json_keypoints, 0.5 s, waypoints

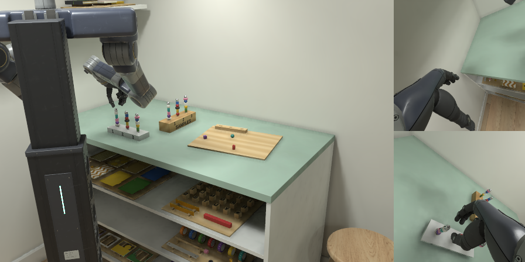R 566 -159 150, 0 0 -100, 59 -81 0, 27, tips 15 26 124, 23 67 125, 6 68 125, -9 40 66, -21 39 59. L 495 183 246, 0 0 -100, -100 0 0, 96, tips 15 12 123, 21 -106 124, 4 -106 125, -13 -107 122, -28 -104 102. Base. Camera -1255 -245 683, 92 -15 -36, -17 -98 -2
{"right": {"points": [565.7, -159.0, 270.2, 551.8, -140.0, 150.2, 579.6, -177.8, 150.2], "thumb": [15.3, 25.9, 123.9], "index": [23.4, 67.4, 125.3], "middle": [6.5, 68.0, 125.1], "ring": [-9.5, 39.7, 65.6], "little": [-21.2, 39.2, 59.3]}, "left": {"points": [495.6, 182.4, 365.7, 437.3, 182.5, 245.8, 553.3, 182.5, 245.6], "thumb": [15.0, 12.0, 123.1], "index": [21.1, -105.7, 124.2], "middle": [4.0, -106.2, 125.3], "ring": [-12.5, -106.9, 121.5], "little": [-28.1, -104.4, 102.2]}, "base": [0.0, 0.0, 0.000]}

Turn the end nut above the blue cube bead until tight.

{"right": {"points": [529.5, -188.6, 270.0, 507.4, -181.1, 150.0, 551.4, -197.0, 150.0], "thumb": [15.4, 25.8, 123.9], "index": [23.4, 67.9, 124.6], "middle": [6.5, 68.1, 125.1], "little": [-21.7, 39.9, 58.6]}, "left": {"points": [495.7, 182.2, 365.6, 437.3, 182.4, 245.8, 553.3, 182.4, 245.5]}}
